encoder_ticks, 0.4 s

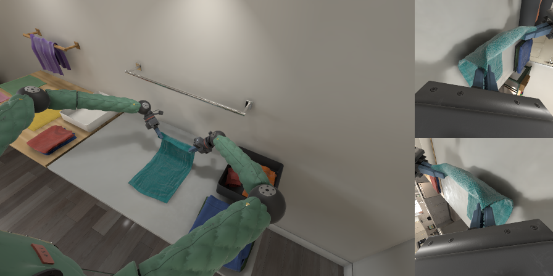R joints 87 32 -109 77 -40 53 -7, 883 -56 132, -16 69 -71, 39 -62 -68, 4. L joints 87 39 -109 76 -39 59 -13, 884 165 131, -18 -68 -71, -40 -61 68, 4. Torso joints 734. Base. Camera 202 -422 1011, 66 26 -70, 45 -89 9
3035,2415,811,2922,1594,2652,1967,4,3034,2493,813,2911,1604,2725,1895,4,734,0,0,2048

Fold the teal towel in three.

3000,2404,810,2898,1590,2637,1941,6,3004,2479,802,2886,1611,2706,1863,6,733,0,0,2048
